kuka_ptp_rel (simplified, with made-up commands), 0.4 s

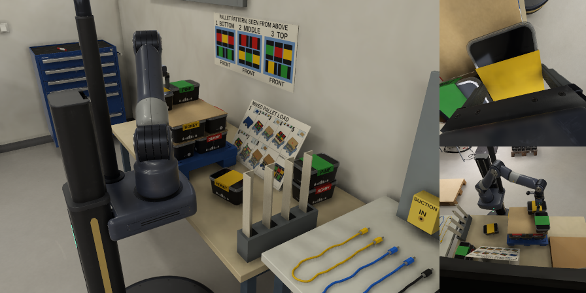R joints -70 50 44 0 86 -25, 264 560 341, 0 0 -100, -100 -9 0, 109. Torso joints 524. Base. Camera -241 -1004 841, 42 79 -44, 88 -48 -2

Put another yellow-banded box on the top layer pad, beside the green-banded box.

PTP_REL {A1 -0.13, A2 -0.13, A3 0.45, A4 -0.34, A5 -0.44, A6 0.15}
GRIP(110.0)
